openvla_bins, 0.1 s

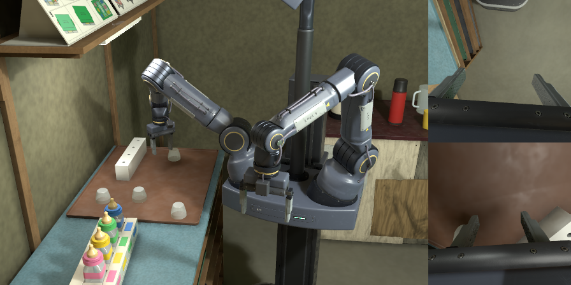R -219 29 2047, 1 91 41, -81 25 -53, 68. L 137 188 1296, 2 91 42, 93 14 -34, 110. Base. Camera 988, -1 -91 -41

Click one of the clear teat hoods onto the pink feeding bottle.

133 122 146 127 122 124 158 128 128 128 128 128 128 255 128 128 128
